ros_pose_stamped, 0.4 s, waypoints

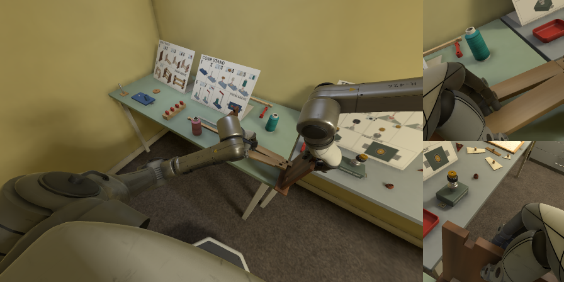R 537 -173 179, 32 15 -94, -10 -98 -19, 6, tips 17 39 134, 25 62 135, 7 61 134, -11 61 131. L 562 31 80, -6 -24 -97, -98 18 1, 30, tips 15 -28 134, 25 -74 135, 7 -75 135, -11 -75 130. Base. Head 23 49. Camera 128 31 613, 60 26 -75, 39 -92 0
right_pose: {position: {x: 0.5372, y: -0.1730, z: 0.1788}, orientation: {x: -0.982, y: 0.063, z: -0.156, w: 0.084}}
right_gripper: {position: 0.0062}
right_thumb: {thumb_x: 0.0166, thumb_y: 0.0389, thumb_z: 0.1342}
right_index: {index_x: 0.0249, index_y: 0.0616, index_z: 0.1350}
right_middle: {middle_x: 0.0068, middle_y: 0.0610, middle_z: 0.1345}
right_ring: {ring_x: -0.0111, ring_y: 0.0607, ring_z: 0.1305}
left_pose: {position: {x: 0.5619, y: 0.0311, z: 0.0803}, orientation: {x: 0.637, y: -0.761, z: 0.073, w: 0.098}}
left_gripper: {position: 0.0303}
left_thumb: {thumb_x: 0.0149, thumb_y: -0.0279, thumb_z: 0.1340}
left_index: {index_x: 0.0254, index_y: -0.0741, index_z: 0.1347}
left_middle: {middle_x: 0.0069, middle_y: -0.0748, middle_z: 0.1346}
left_ring: {ring_x: -0.0109, ring_y: -0.0746, ring_z: 0.1305}
base: {forward: 0.0000, left: 0.0000, turn_left: 0.000}
head: {pan: 0.405, tilt: 0.847}

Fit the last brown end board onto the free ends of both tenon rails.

right_pose: {position: {x: 0.5374, y: -0.1650, z: 0.1825}, orientation: {x: -0.983, y: 0.073, z: -0.156, w: 0.063}}
right_gripper: {position: 0.0000}
right_thumb: {thumb_x: 0.0197, thumb_y: 0.0692, thumb_z: 0.1207}
right_index: {index_x: 0.0220, index_y: 0.0463, index_z: 0.1283}
right_middle: {middle_x: 0.0059, middle_y: 0.0489, middle_z: 0.1283}
right_ring: {ring_x: -0.0111, ring_y: 0.0584, ring_z: 0.1299}
left_pose: {position: {x: 0.5617, y: 0.0310, z: 0.0811}, orientation: {x: 0.637, y: -0.761, z: 0.073, w: 0.097}}
left_gripper: {position: 0.0153}
left_thumb: {thumb_x: 0.0148, thumb_y: -0.0580, thumb_z: 0.1240}
left_index: {index_x: 0.0236, index_y: -0.0577, index_z: 0.1297}
left_middle: {middle_x: 0.0065, middle_y: -0.0670, middle_z: 0.1318}
left_ring: {ring_x: -0.0109, ring_y: -0.0706, ring_z: 0.1295}
base: {forward: -0.0001, left: -0.0001, turn_left: 0.000}
